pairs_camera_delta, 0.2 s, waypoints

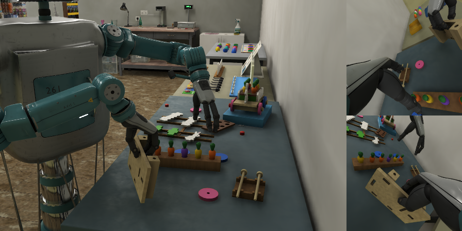R -95 108 958, -15 92 37, 93 0 36, 4, tips 16 41 122, 24 60 125, 7 59 124. L 98 23 1121, 0 95 32, -39 -29 87, 96, tips 15 12 123, 21 -106 124, 4 -106 125. Base. Camera 1403, 0 -95 -32

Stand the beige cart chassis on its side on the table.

R: position x=+48 y=-7 z=+22 rotation rx=-2.0 ry=-6.3 rz=-7.9 grip=-4 thumb thumb_x=+2 thumb_y=+21 thumb_z=-10 index index_x=-3 index_y=-12 index_z=-4 middle middle_x=-1 middle_y=-13 middle_z=-6 | L: position x=+0 y=+0 z=+0
